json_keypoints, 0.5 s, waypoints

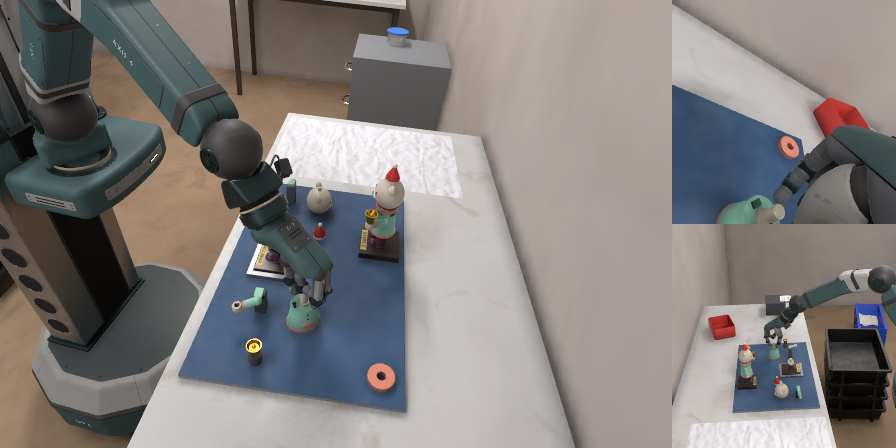R 634 -244 75, 0 0 -100, 91 -41 0, 12, tips 15 28 125, 15 66 126, 6 44 74. Camera 733 -616 554, -12 74 -66, 97 23 7
{"arm": {"points": [634.4, -243.9, 194.9, 619.5, -237.3, 75.0, 648.8, -250.5, 74.9], "thumb": [14.8, 27.8, 124.6], "index": [15.4, 66.2, 125.6], "middle": [6.4, 43.6, 74.4]}}

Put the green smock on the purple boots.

{"arm": {"points": [634.5, -243.6, 195.2, 624.6, -239.6, 75.2, 643.8, -248.3, 75.1], "thumb": [14.8, 36.0, 124.6], "index": [15.5, 58.2, 125.7], "middle": [6.4, 43.5, 74.5]}}
